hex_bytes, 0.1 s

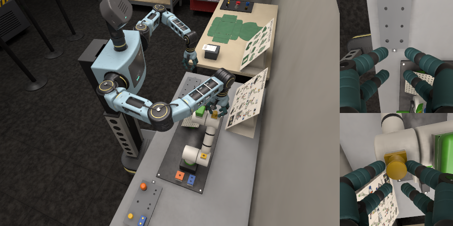R 190 773 586, 0 100 0, -85 0 52, 25, tips 18 -22 130, 19 19 130, -19 14 130, -19 -14 131. L 89 882 1071, 1 100 0, 93 0 -37, 21, tips 18 19 131, 19 -18 131, -19 -18 131, -19 18 131. Base. Camera 1896, -5 80 60, 100 6 0

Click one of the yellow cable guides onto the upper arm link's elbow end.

8008008008008008009D1800826801800800800800811807800800800800800800800800800D0A800800800800800800800800800800800800800800800
